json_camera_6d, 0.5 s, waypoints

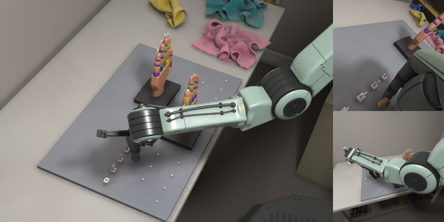R -80 110 1471, -10 72 69, 8 -68 73, 1, tips 19 42 148, 21 69 150, 9 54 76, -13 51 67. Base. Camera 1154, 10 -72 -69
{"arm": {"position": [-0.080, 0.110, 1.471], "rotation": [-0.992, -0.129, -0.010, 0.082, -0.683, 0.726], "gripper": 0.001, "thumb": [0.019, 0.042, 0.148], "index": [0.021, 0.069, 0.150], "middle": [0.009, 0.054, 0.076], "ring": [-0.013, 0.051, 0.067]}, "base": [0.000, 0.000, 0.000]}

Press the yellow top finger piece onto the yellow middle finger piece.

{"arm": {"position": [-0.075, 0.123, 1.486], "rotation": [-0.959, -0.253, 0.128, 0.266, -0.650, 0.712], "gripper": 0.001, "thumb": [0.020, 0.055, 0.144], "index": [0.023, 0.056, 0.145], "middle": [0.008, 0.053, 0.077], "ring": [-0.013, 0.051, 0.068]}, "base": [0.000, 0.000, 0.000]}
